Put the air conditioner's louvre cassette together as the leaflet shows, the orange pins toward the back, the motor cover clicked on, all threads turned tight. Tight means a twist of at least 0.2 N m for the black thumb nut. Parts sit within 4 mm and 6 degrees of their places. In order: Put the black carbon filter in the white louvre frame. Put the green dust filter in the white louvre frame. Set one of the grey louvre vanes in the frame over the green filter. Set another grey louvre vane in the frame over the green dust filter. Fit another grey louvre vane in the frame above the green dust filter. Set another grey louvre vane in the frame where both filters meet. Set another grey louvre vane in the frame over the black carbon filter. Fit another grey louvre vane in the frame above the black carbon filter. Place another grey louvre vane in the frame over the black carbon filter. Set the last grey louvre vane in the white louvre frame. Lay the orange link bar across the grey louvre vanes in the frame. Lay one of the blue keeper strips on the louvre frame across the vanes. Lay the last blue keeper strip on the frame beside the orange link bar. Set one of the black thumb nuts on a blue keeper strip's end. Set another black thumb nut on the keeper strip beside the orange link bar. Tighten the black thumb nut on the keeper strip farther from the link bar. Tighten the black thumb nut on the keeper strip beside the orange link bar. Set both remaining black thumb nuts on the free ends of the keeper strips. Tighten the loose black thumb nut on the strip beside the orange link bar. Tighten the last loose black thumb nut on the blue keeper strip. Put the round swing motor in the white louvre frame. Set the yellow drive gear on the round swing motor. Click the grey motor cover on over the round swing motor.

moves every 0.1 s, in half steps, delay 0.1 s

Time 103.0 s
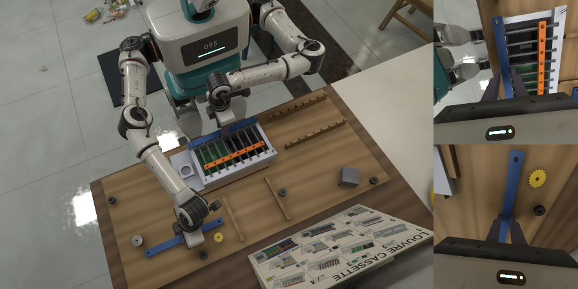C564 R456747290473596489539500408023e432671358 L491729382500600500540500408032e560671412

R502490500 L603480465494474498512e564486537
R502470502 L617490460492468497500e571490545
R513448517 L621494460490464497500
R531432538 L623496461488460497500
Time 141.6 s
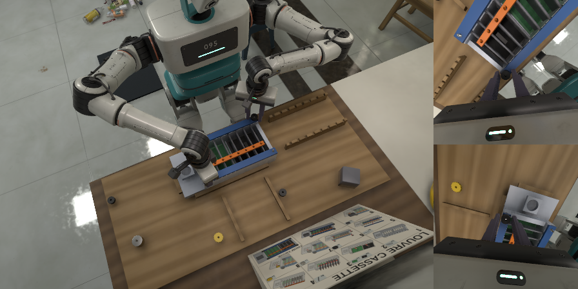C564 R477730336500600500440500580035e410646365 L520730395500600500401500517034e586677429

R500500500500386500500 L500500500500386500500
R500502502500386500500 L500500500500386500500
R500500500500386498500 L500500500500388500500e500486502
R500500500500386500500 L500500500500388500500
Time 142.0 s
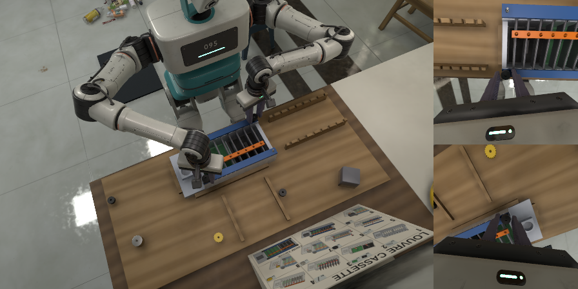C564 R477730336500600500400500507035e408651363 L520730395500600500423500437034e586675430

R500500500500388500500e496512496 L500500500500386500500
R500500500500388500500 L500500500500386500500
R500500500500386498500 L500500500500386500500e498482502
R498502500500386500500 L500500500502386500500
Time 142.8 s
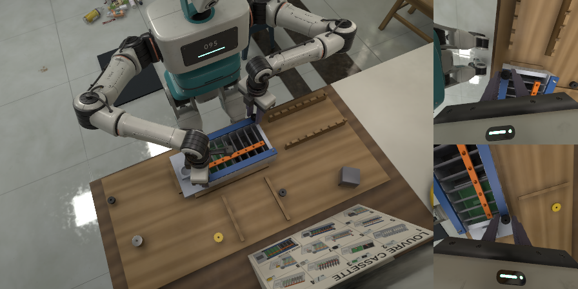C564 R477730336500600500508500400035e406657361 L520730395500600500573500432034e587669431

R500500500500386500500 L500500500500386500500e498478504
R500500498500386500500 L500500500500386500500
R500500500500386500500 L500498500500386500500
R500500500500388500500e498508498 L500500502502386500500
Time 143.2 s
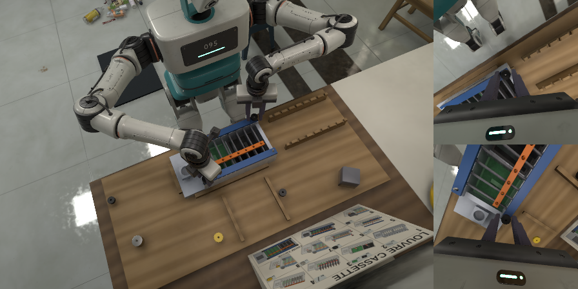C564 R477730336500600500580500440035e406660361 L521730395500600500599500512034e587666432

R500500500500396500482 L500500500502396500482
R500500500500434500500 L500500500500434500500
R500500500500476500500
R500500500
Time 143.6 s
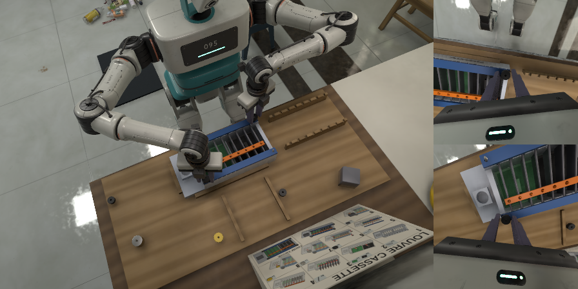C564 R477730336500600500600500497025e405662360 L520730395500600500574500567028e586663432

hold
hold
R500500500500508500492 L500500500500508500500
R500500500500544500500 L500500500500544500500
R500500500500584500500e504488502 L500500500500582500500
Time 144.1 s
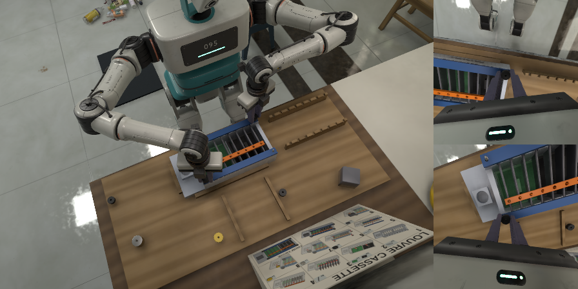C564 R477730336500600500600500496024e405662360 L520730395500600500576500565025e586663432

R500500500500602500500 L500500500500600500500
R500500500500606500500 L500500500500602500500e500508498
R500500500500606500500 L500500500500602500500
R500500500500606500500 L500500500500604500500
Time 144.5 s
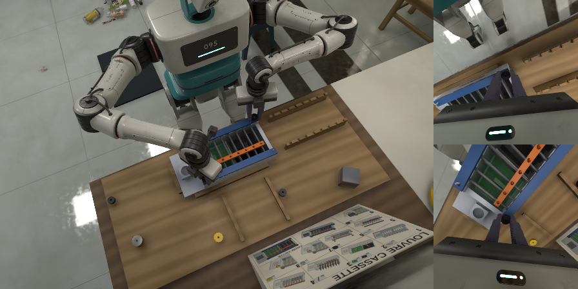C564 R477730336500600500573500432024e406660361 L521730395500600500600500502025e586666431

R500500500502606500500e504484504 L500500500500604500500
R500500500502600500500 L500500500500596502500
R500500500500562500500 L500500500500560502500
R500500500500522500500 L500500500500522500500
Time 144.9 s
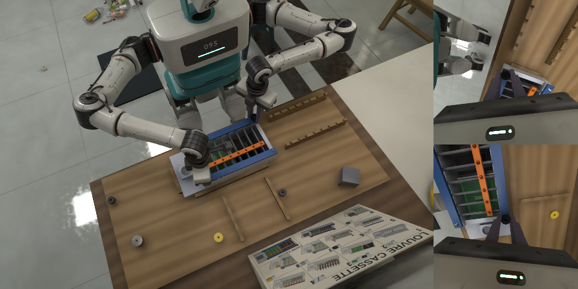C564 R477730336500600500504500400024e406657361 L521730395500600500574500433025e587669431

hold
hold
R500500500500532500500 L500500500500532500500
R500500500502566500500 L500500500500566500500e500502500
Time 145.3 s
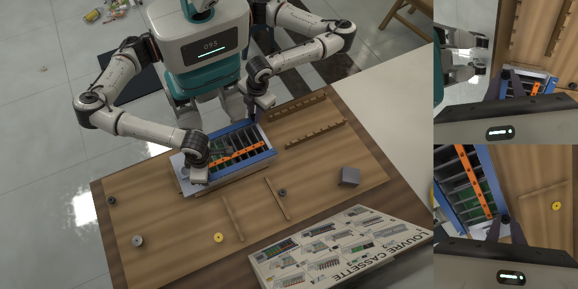C564 R477730336500600500494500400024e406657361 L521730395500600500567500426025e587670431

R500500500502578500500 L500500500500578500500
R500500502500580500500 L500500500500580500500
R500500502500580500500e502486504 L500500500500580500500
R500500502500578500500 L500500500500580500500
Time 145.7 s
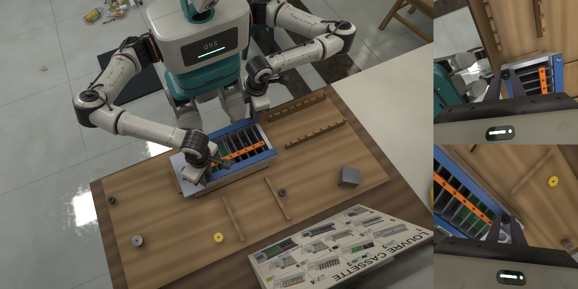C564 R477730336500600500443500418024e407656362 L521730395500600500519500402025e587671430

R500500500500578500500 L500500500500580500500
R500500500500576500500 L498500500500576500500
R502500500500560500500 L498500500500558500500
R500500500500484500500 L500500500500486500500
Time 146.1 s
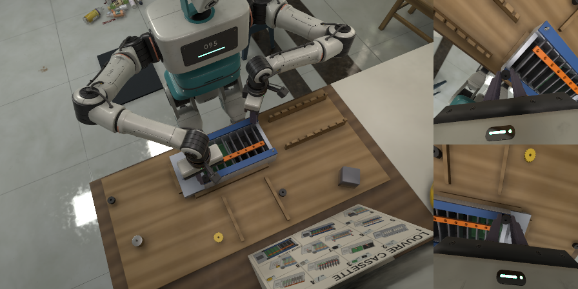C564 R477730336500600500408500462024e407653363 L521730395500600500462500407025e587674430

hold
hold
hold
hold
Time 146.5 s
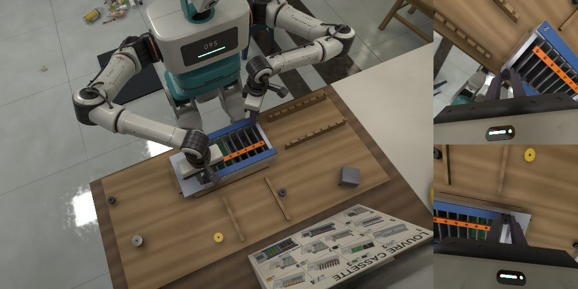C564 R477730336500600500410500456024e407654362 L521730395500600500468500405024e587674430

L500500500500520500500
L500500500500540500500
R500500500500500500500 L500500500500500500500
hold
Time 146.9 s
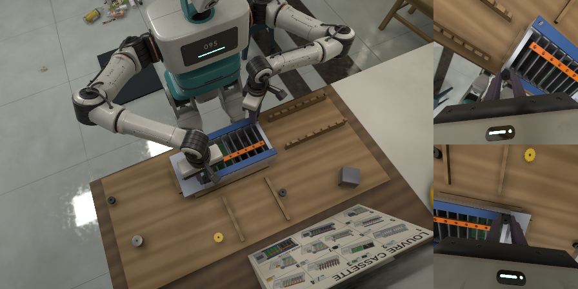C564 R477730336500600500410500456024e407654362 L521730395500600500456500410024e587674430

hold
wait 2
R500500500500504500500 L500500500500502500500
R500500500500524500500 L500500500500520500500
R500500500500546500500 L500500500500542500500
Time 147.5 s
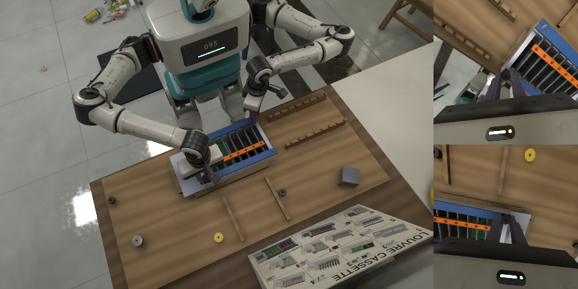C564 R477730336500600500410500456024e407654362 L521730395500600500463500407024e587674430

R500500500500556500500 L500500502500554500500
R500500500500558500500 L500500502500556500500
R500500500500560500500 L498500502500558500500
R500500500500560500500 L498500502500558500500
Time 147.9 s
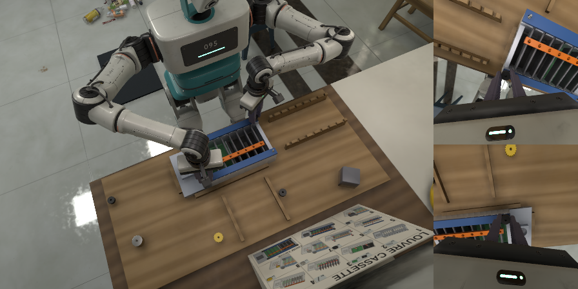C564 R477730336500600500400500490024e407653363 L521730395500600499436500423024e587676430

R500500500500560500500 L500500502500558500500e502498502
R502500500500558500500e506486504 L500500500500554500500
R502500500500538500500 L502500500502534500500
hold
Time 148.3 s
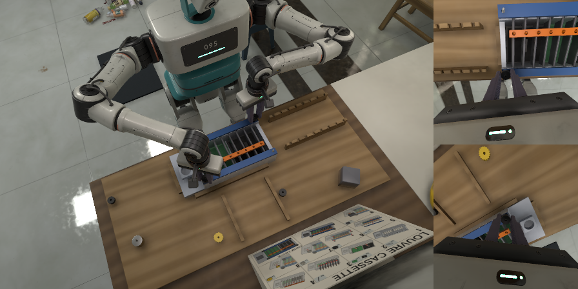C564 R477730336500600500405500531026e408651363 L521730395500600499411500455026e587676430

R500500500500506500500
hold
R500500498500504500510 L500500500500502500510
hold
hold
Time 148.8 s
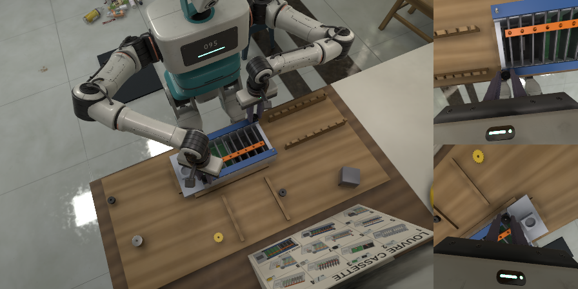C564 R477730336500600500407500537026e408650364 L521730395500600500409500459025e587676430

hold
R500500500
hold
R500496500 L500496500
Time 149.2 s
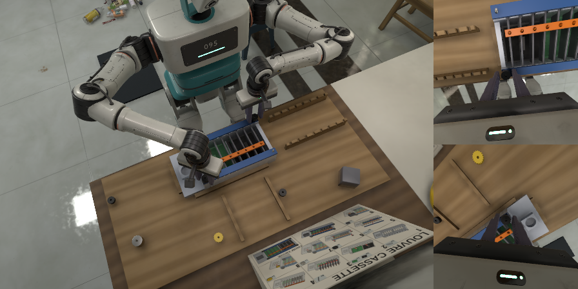C564 R477730336500600500407500538036e408650364 L521730395500600500408500460035e587676430

R500480500 L500482500
R500464500 L500464500e498470502
R500458502 L500458500e496454504
R500460502 L500460500e496460504
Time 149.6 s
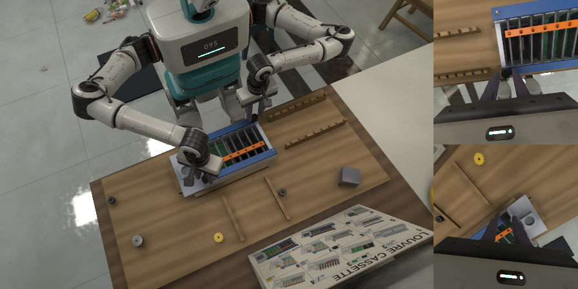C564 R477726336500600500407500538036e408649364 L521726395500600500408500460035e586673430

R502476500 L500476500
hold
R500500500
hold
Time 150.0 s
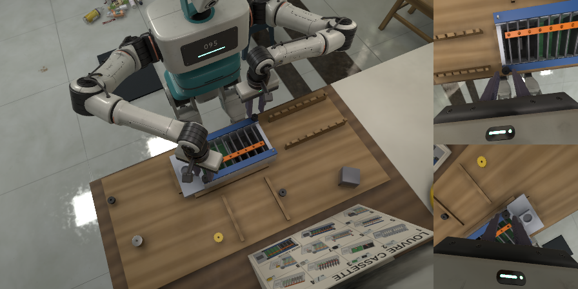C564 R477720336500600500407500538036e408647365 L521720395500600500408500460035e586668430

B500500499
B500500490
B500500474
B500500457
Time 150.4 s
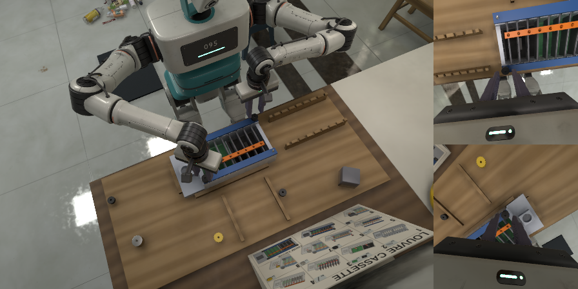C564 R475720336500600500408500539036e407647366 L520720394500600500408500461035e585668429

R496500500 B500500445
L498500500 B500500439
R498500500 B500500439
B500500445
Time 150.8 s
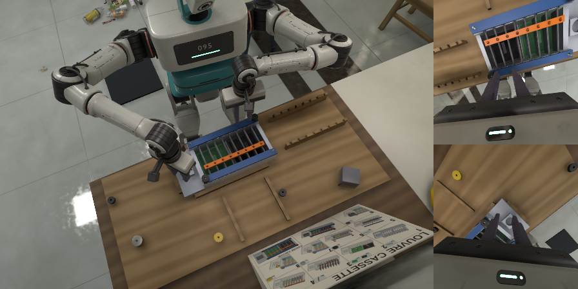C564 R454720337500600500415500553036e391647377 L508721387500600500403500476035e578668411

B500500457
R502500500 B500500473
hold
R504500498 L504500500
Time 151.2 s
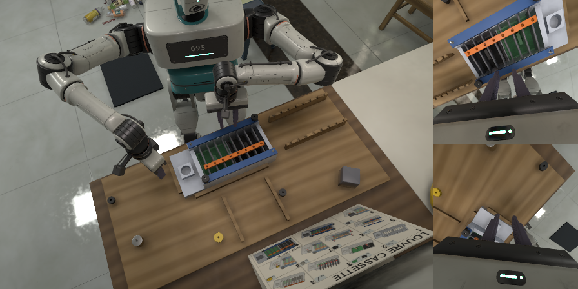C564 R436720340500600500423500564036e379647388 L496721383500600500401500489035e569668397

hold
hold
hold
hold
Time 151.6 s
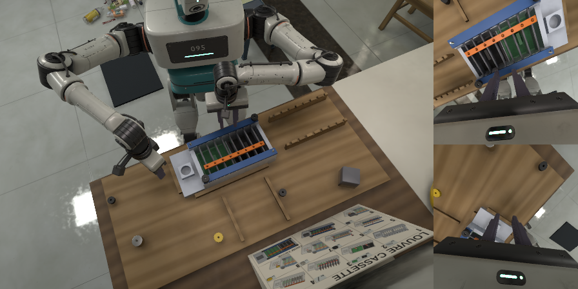C564 R437720340500600500423500564036e380647388 L496720383500600500401500489035e569668398

L500500500
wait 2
R484492495500486500508 L511492487500490500509
R465484487500468500500 L526486470500480500500
R445488480500446500500 L544488449500462500500
R432498475500428500500 L559494432500444500500
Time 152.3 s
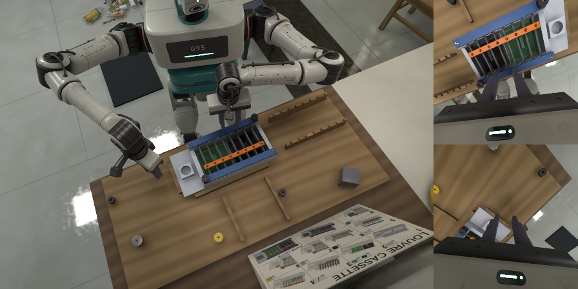C564 R433719338500600500416500554036e378647389 L499719380500600500402500482045e571667399

R426504473500416500500 L568500419500428500500
R428508473500410500500 L572506415500418498500
R432510475500408500500 L572510417500412498500e511498509
R435514477500406500500 L570514417498408498500e508496507
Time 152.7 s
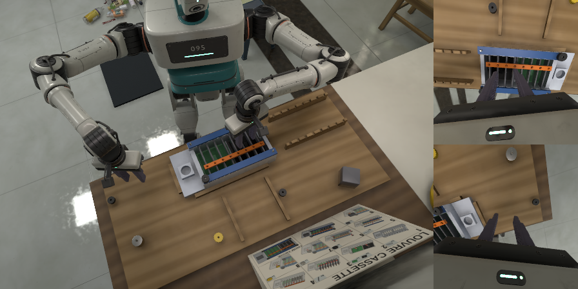C564 R418719333500600500400500497044e370653391 L513719363499600501424500435044e576668402

R435516477500406500500 L572516417498408498500e500500500
R436520475500408500500 L572522417498410498500
R436526475500408500500e483518507 L570528417498412498500
R436534475498408502500 L568536419498418498500
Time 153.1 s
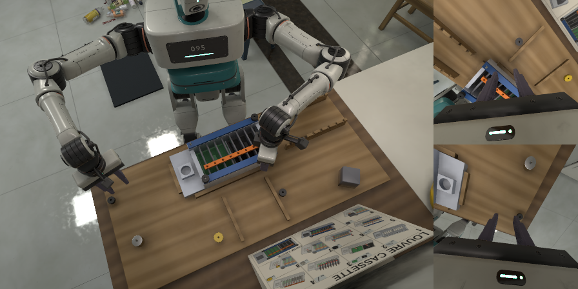C564 R403723328501600500425501433044e365659392 L529722345499600501483501402044e576669402

R439548478498414502500 L559548430498432498500
R449558482500424500500 L546558443498446498500
R469554490500452500500 L524556466498468498500
R490544495500480500500 L507546488496488500500
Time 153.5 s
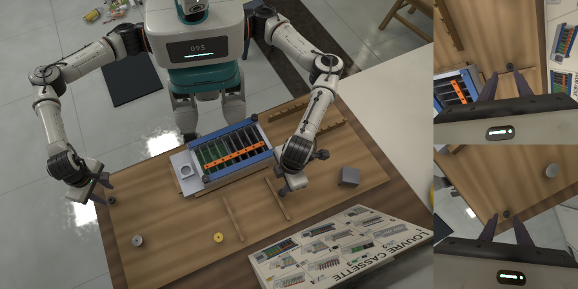C564 R390733323500600500480500402044e362664393 L542732330500600501535501406044e571673398

R500524500 L500526498
L498508500
hold
hold
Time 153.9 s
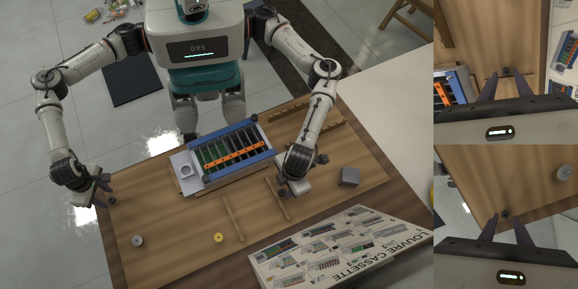C564 R389739323500600500489500401044e361667392 L543739328500600500541500409044e571676398

R500500500
hold
R502506502500498500500 L500506500
R504516504 L500516498
R504526502 L500526496502500498500
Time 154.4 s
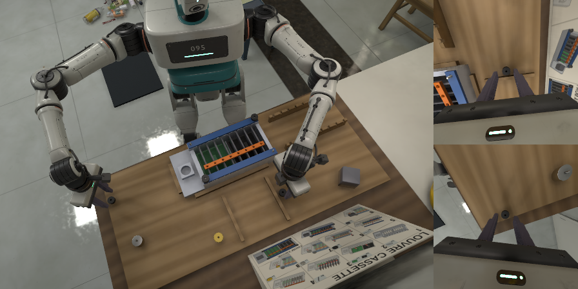C564 R389739323500600500489500401044e361667392 L542739328500600500540500408044e571676398

R502532500 L498532498
R500532500 L500532500e498508498
R498526500 L502526500
R500516500498500500476 L500516500500500502475
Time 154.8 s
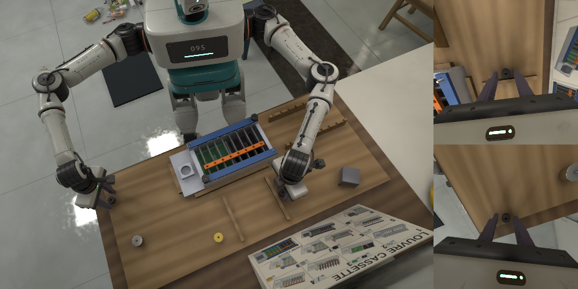C564 R390745323500600501489501401044e361669392 L542745328501600501540500408044e570679397

hold
L500500500
hold
hold
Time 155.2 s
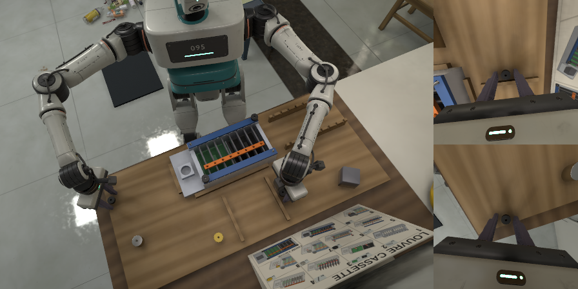C564 R390748323500600500489500401036e361670392 L542747328500600501540501408043e570680397

hold
hold
hold
R500488500500498500500 L500490500
R502470502500492500500 L500470500500496500500
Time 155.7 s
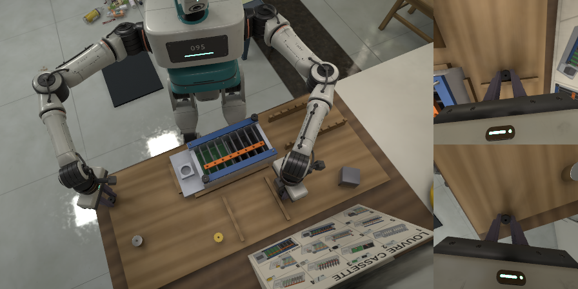C564 R390747323500600500490500401026e361670392 L542747328500600501540501408025e570680397

R517450511500478500500 L500452506498476498500
R542438529500458502500 L497444514500444498500
R567436545500438502500 L494446522500420500500e513474511
R584444556502422500500e506470504 L492452531500408500500e519472515
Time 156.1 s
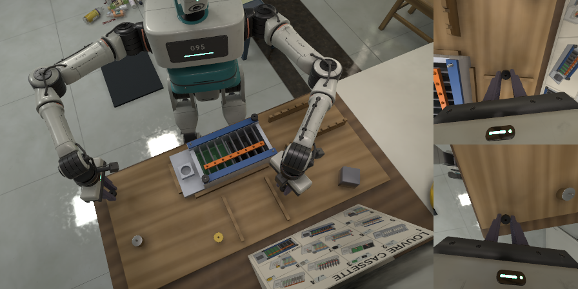C564 R396736327499600499513499401026e360666394 L542737329500600500565500424025e572676398

R592454561502412500500e512472499 L491460537500404500500e525478520
R594464563502406500500e515480493 L491468539500402500500e523484520
R592472563502402500500e519486489 L491474539502400500500e523486520
R590476560502402500500e525486484 L491476541502400500500e519488519
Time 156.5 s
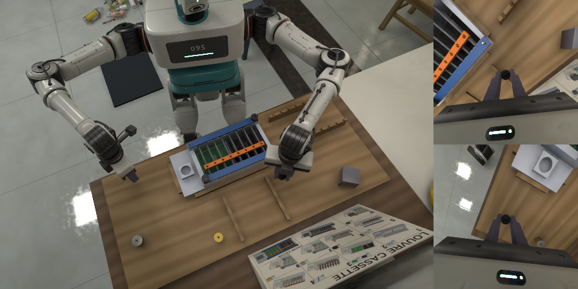C564 R416726341499600499573500431026e362661394 L540729338501600500599499486025e577671402

R592480561502402498500e531486480 L491478541500402500500e519488519
R594482563502402498500 L491482543500402500500e523490522
R598484565502404500500 L489484545500400502500e522486524
R600488567502408500500 L488484549500400502500
